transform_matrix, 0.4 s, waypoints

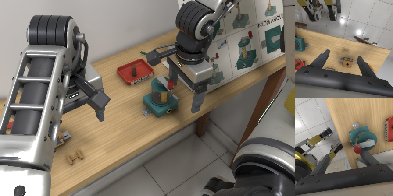R 303 -11 104, 1 0 -100, 93 -37 1, 91. L 390 246 161, 0 0 -100, 26 96 0, 86. Base. Camera 70 429 606, 43 -54 -73, -77 -63 1
right matrix: 0.374 0.928 0.005 0.303 0.928 -0.374 -0.003 -0.011 -0.001 0.006 -1.000 0.104; gripper: 0.091
left matrix: -0.965 0.263 0.002 0.390 0.263 0.965 0.001 0.246 -0.001 0.002 -1.000 0.161; gripper: 0.086
base: 0.000 0.000 0.000

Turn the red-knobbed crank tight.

right matrix: 0.373 0.928 0.001 0.348 0.928 -0.373 0.000 0.024 0.000 0.001 -1.000 0.104; gripper: 0.090
left matrix: -0.965 0.263 0.002 0.391 0.263 0.965 0.001 0.246 -0.002 0.002 -1.000 0.161
